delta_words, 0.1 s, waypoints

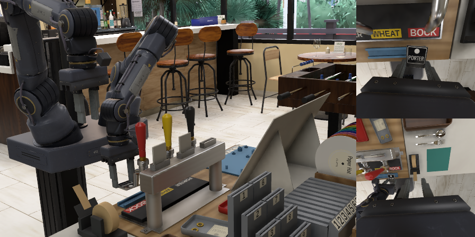R -230 250 1012, 0 100 0, -64 0 -77, 30. L -191 515 1233, 4 100 -5, -73 -1 -68, 51. Base. Camera 579, -1 25 97, 100 4 0

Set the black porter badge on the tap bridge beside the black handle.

R right 3 up 2 away 4 tipaway 0 L right 3 up 31 away 8 tipnear 3 cw 8 tipright 2 close 9 B500500500
